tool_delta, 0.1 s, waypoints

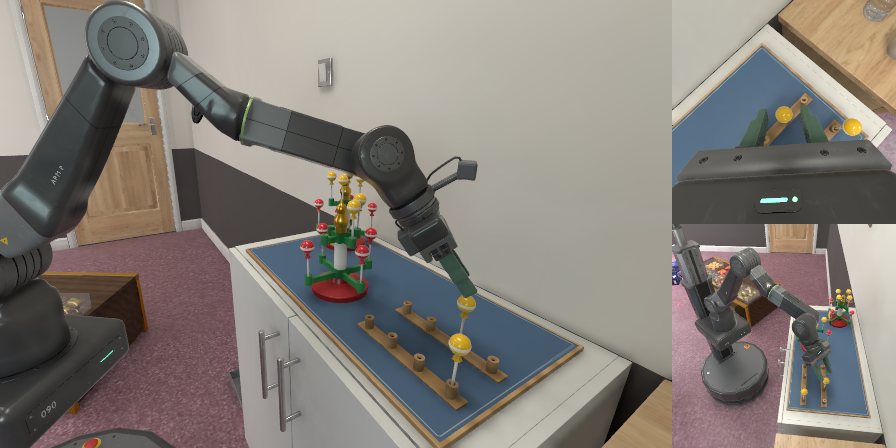R 198 242 466, 59 80 -10, -16 0 -99, 44. Base. Camera 378, 1 32 95, 100 -2 0

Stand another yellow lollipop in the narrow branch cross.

R494498512500500501500 B500500500
